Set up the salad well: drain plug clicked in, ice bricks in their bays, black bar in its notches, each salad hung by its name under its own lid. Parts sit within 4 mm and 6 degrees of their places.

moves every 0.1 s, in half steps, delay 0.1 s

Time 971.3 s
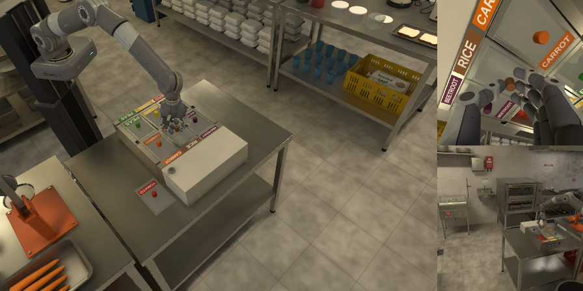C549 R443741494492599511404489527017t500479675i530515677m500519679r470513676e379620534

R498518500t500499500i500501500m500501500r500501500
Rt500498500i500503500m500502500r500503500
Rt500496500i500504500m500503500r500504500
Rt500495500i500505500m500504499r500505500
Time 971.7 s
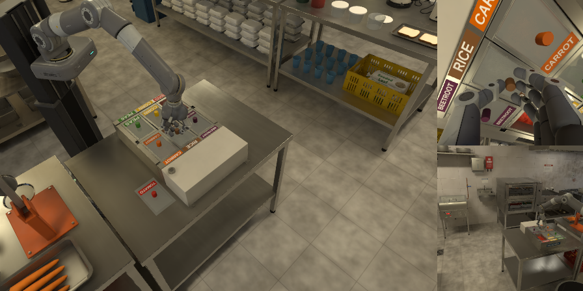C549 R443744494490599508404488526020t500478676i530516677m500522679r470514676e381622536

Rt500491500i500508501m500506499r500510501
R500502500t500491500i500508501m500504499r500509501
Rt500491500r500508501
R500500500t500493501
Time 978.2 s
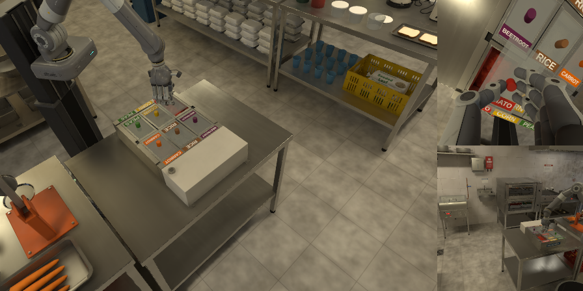C549 R430733537507599487471490405017t500481675i530516677m500522678r470516677e363588558

R505524529
R503516510
R500510502
R500504500
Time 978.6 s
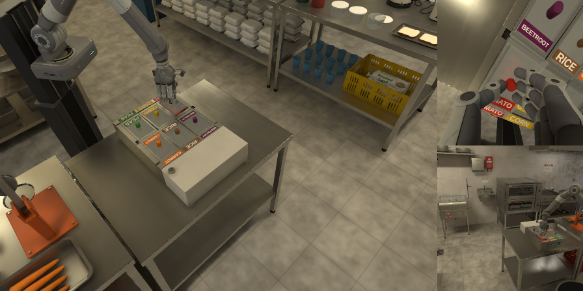C549 R432738545507599487471490405017t500481675i530516677m500522678r470516677e367591562

hold
hold
hold
R502510504498500502500
R501522506496500504500t500504499m500493498
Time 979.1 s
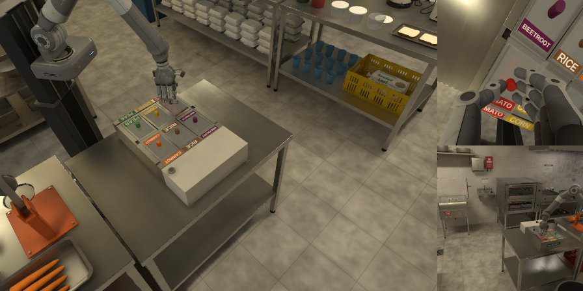C549 R432740546507599487471490405017t500481675i530516677m500522678r470516677e368593563

R501524506t500501500m500498500
R500518502t500499500i500501500m500501500r500501500
R498508498t500498500i500503500m500502500r500503500
R498504498t500496500i500504500m500503499r500504500
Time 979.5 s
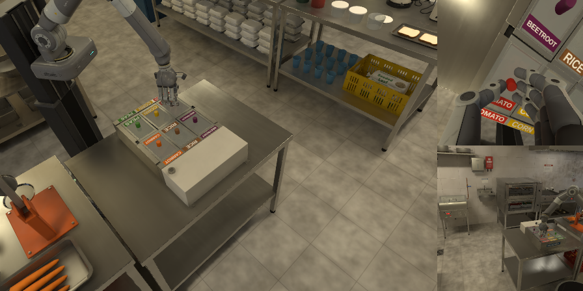C549 R432743546506599486471488405019t500481675i530516677m500523679r470516677e371595565

Rt500495500i500505500m500504499r500505500
R500504500t500491501i500507501m500504500r500507501
Rt500489502i500506501m500502500r500506501
Rt500492502i500502501m500499500r500502501
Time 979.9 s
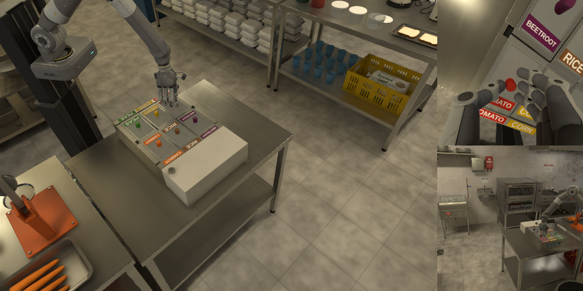C549 R432744546506599486471488405026t500478674i530522677m500527678r470522677e371595564

Rt500500502i500496501m500490500r500497501
R500502502i500496501m500489500
Rt500502502i500495500m500495500r500495500
Rt500503501i500494500m500500499r500495500
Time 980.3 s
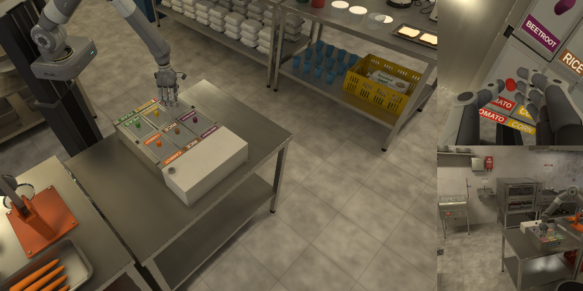C549 R432743546506599486471488405021t500477675i530521679m500521679r470521678e371595564

Rt500504501r500495500
Rt500501500i500499500m500496499r500499500
Rt500503499i500499499m500493499r500499499
R496504498t500505497i500498498m500491498r500499498
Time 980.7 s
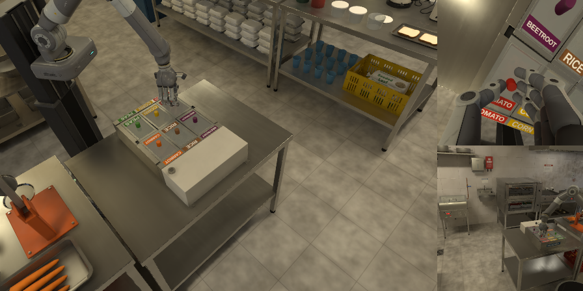C549 R432743546506599486471488405019t500480676i530517678m500522679r470517678e371595564

R496504498t500507497r500498499e499500492
Ri500497499m500492498r500497499e499500492
Rt500503499i500499500m500496499r500499500
Rt500499501i500502501m500501500r500501501
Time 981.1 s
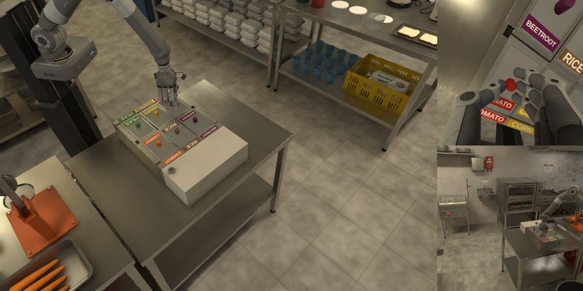C549 R432743546506599486471488405017t500481675i530514677m500521679r470515677e370595563

R498500500t500498501i500504501m500502500r500504501
Rt500497500i500505501m500503500r500505501
Rt500495500i500506500m500504500r500506500
Rt500492500i500509500m500505500r500508500
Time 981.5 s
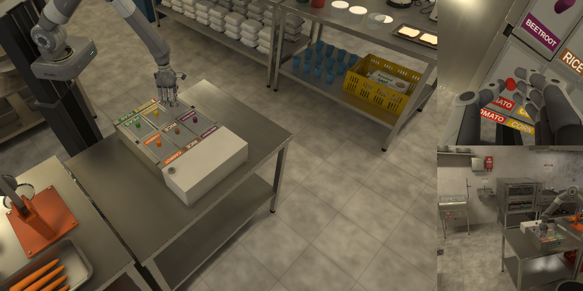C549 R431744546505599486471488405022t500478676i530518678m500524679r470518678e371595563

Rt500494500m500503499r500507500
Rt500495500
Rt500496500
hold
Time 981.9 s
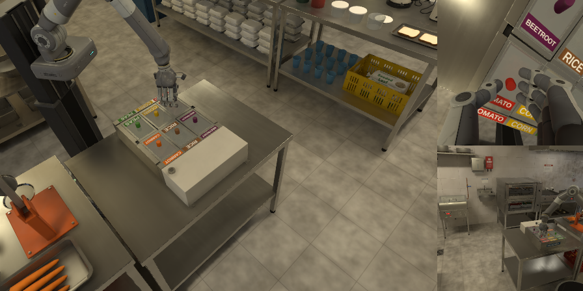C549 R431743546505599486471488405032t500472676i530526678m500527678r470526678e370595563

hold
Rm500499500
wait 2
R500480500t500492500i500507500m500506500r500507500
R500454500t500482500i500515500m500515500r500515500
R498424500t500481500i500519500m500519500r500519500
R498402500t500487500m500514500
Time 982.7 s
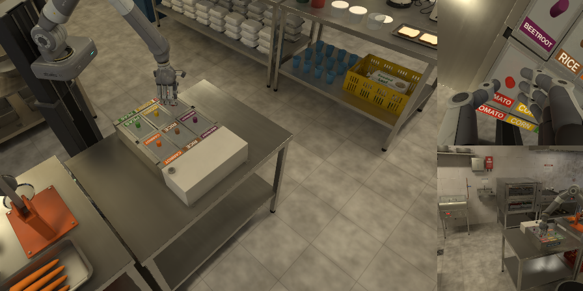C549 R432739546506599486471488405043t500465676i530531678m500531678r470531678e368592563

R500388498i500508500
R500390500
R502416500
R502448500
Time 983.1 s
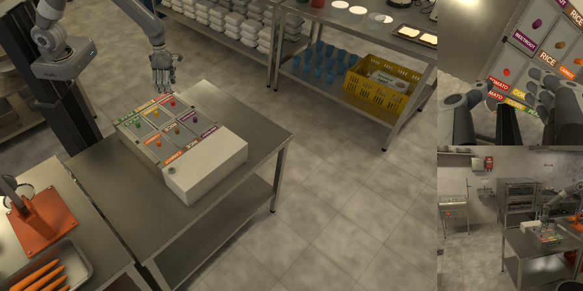C549 R431713546506599486471488405069t500453676i530545678m500545678r470545678e352579565

R502476498
hold
hold
hold
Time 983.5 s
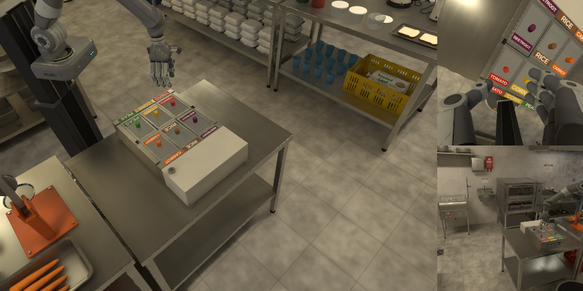C549 R431708546506599486471488405069t500452676i530545678m500545678r470545678e351578565

hold
hold
hold
hold
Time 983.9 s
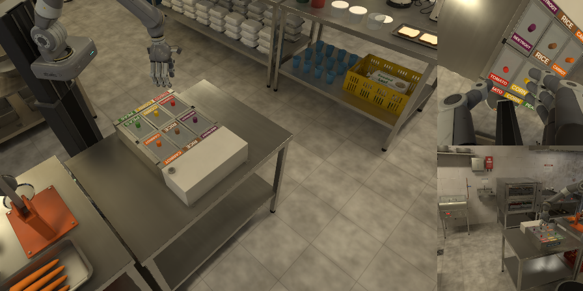C549 R431709546505599486471488405069t500452676i530545678m500545678r470545678e351579565

hold
hold
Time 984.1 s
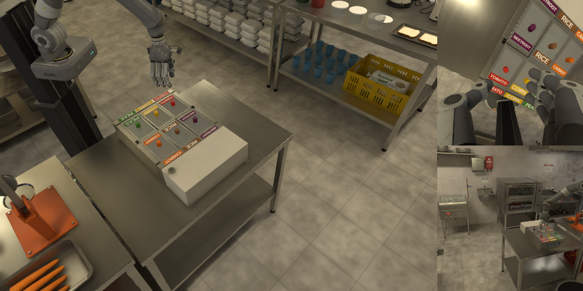C549 R431709546505599486471488405069t500452676i530545678m500545678r470545678e351579565

hold
hold
hold
hold
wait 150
done
